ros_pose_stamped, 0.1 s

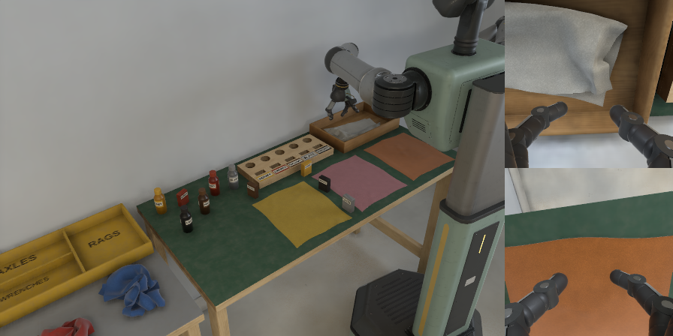R 355 -263 69, 0 1 -100, -100 -9 0, 45, tips 0 -32 145, 23 103 129, 0 30 147, -23 102 129. L 654 -6 101, 11 2 -99, -2 100 2, 45, tips 0 32 145, 23 -98 133, 0 -31 146, -23 -102 129. Base. Camera -824 1104 1083, 75 -34 -57, -45 -89 -6
right_pose: {position: {x: 0.3553, y: -0.2633, z: 0.0693}, orientation: {x: -0.738, y: 0.675, z: 0.001, w: 0.003}}
right_gripper: {position: 0.0446}
right_thumb: {thumb_x: 0.0000, thumb_y: -0.0320, thumb_z: 0.1446}
right_index: {index_x: 0.0230, index_y: 0.1029, index_z: 0.1290}
right_middle: {middle_x: 0.0000, middle_y: 0.0303, middle_z: 0.1466}
right_ring: {ring_x: -0.0230, ring_y: 0.1024, ring_z: 0.1290}
left_pose: {position: {x: 0.6536, y: -0.0060, z: 0.1013}, orientation: {x: -0.011, y: 0.998, z: 0.011, w: 0.058}}
left_gripper: {position: 0.0445}
left_thumb: {thumb_x: 0.0000, thumb_y: 0.0317, thumb_z: 0.1449}
left_index: {index_x: 0.0230, index_y: -0.0978, index_z: 0.1333}
left_middle: {middle_x: 0.0000, middle_y: -0.0305, middle_z: 0.1463}
left_ring: {ring_x: -0.0230, ring_y: -0.1019, ring_z: 0.1294}
base: {forward: 0.0000, left: 0.0000, turn_left: 0.000}

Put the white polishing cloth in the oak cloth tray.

right_pose: {position: {x: 0.3552, y: -0.2631, z: 0.0694}, orientation: {x: -0.738, y: 0.675, z: 0.001, w: 0.003}}
right_thumb: {thumb_x: 0.0000, thumb_y: -0.0325, thumb_z: 0.1446}
right_index: {index_x: 0.0230, index_y: 0.1022, index_z: 0.1291}
right_middle: {middle_x: 0.0000, middle_y: 0.0303, middle_z: 0.1465}
right_ring: {ring_x: -0.0230, ring_y: 0.1024, ring_z: 0.1289}
left_pose: {position: {x: 0.6526, y: -0.0058, z: 0.1062}, orientation: {x: -0.008, y: 0.998, z: 0.011, w: 0.055}}
left_gripper: {position: 0.0443}
left_thumb: {thumb_x: 0.0000, thumb_y: 0.0323, thumb_z: 0.1448}
left_index: {index_x: 0.0230, index_y: -0.1023, index_z: 0.1292}
left_middle: {middle_x: 0.0000, middle_y: -0.0310, middle_z: 0.1462}
left_ring: {ring_x: -0.0230, ring_y: -0.1022, ring_z: 0.1292}
